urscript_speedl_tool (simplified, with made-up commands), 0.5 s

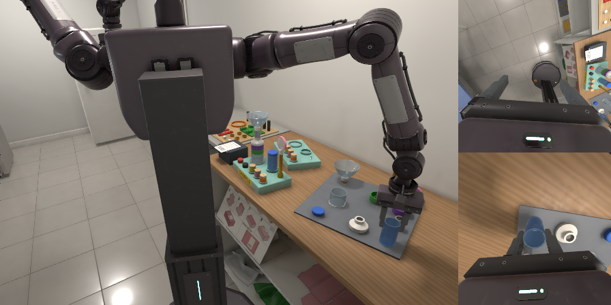R 463 584 644, 0 100 0, -88 0 47, 43. L -451 156 1166, 0 100 0, 99 0 12, 110. Base. Camera 662, -2 44 90, 100 5 0

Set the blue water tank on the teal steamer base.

right: speedl(in_tool([-0.097, 0.078, -0.097, 0.00, 0.00, 0.00]), a=5)
right: rq_move(179)
left: speedl(in_tool([-0.001, 0.000, 0.000, 0.00, 0.00, 0.00]), a=5)
left: rq_move(0)
set_base([0.000, 0.000, 0.000])
